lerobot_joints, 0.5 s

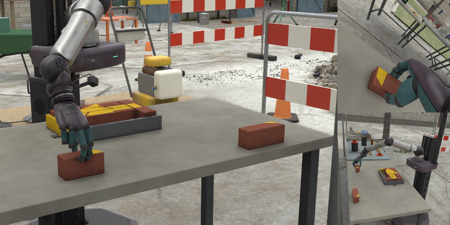R joints 34 76 -37 52 -98 -43 107, 577 -501 862, 0 0 -100, 94 -33 0, 45, tips 15 17 125, 24 76 126, 7 76 126, -10 40 66, -21 39 60. Torso joints 735. Base. Camera 1632 -1463 1340, -60 76 -25, 79 62 0
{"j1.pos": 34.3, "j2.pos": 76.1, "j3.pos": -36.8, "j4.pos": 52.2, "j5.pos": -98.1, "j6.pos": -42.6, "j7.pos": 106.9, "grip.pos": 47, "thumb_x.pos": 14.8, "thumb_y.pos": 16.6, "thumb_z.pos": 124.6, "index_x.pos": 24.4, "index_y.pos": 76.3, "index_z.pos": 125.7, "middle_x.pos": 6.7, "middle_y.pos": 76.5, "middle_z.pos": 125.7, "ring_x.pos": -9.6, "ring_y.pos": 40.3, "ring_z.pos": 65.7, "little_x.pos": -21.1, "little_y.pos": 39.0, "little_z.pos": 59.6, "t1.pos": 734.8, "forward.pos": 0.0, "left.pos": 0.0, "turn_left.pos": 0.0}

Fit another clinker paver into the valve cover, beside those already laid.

{"j1.pos": 34.3, "j2.pos": 76.3, "j3.pos": -36.7, "j4.pos": 52.2, "j5.pos": -98.0, "j6.pos": -42.5, "j7.pos": 106.8, "grip.pos": 28, "thumb_x.pos": 17.7, "thumb_y.pos": 51.2, "thumb_z.pos": 114.8, "index_x.pos": 22.4, "index_y.pos": 59.0, "index_z.pos": 122.0, "middle_x.pos": 5.7, "middle_y.pos": 60.9, "middle_z.pos": 120.4, "ring_x.pos": -9.6, "ring_y.pos": 40.3, "ring_z.pos": 61.5, "little_x.pos": -20.2, "little_y.pos": 39.1, "little_z.pos": 55.4, "t1.pos": 734.7, "forward.pos": -0.1, "left.pos": 0.0, "turn_left.pos": 0.0}
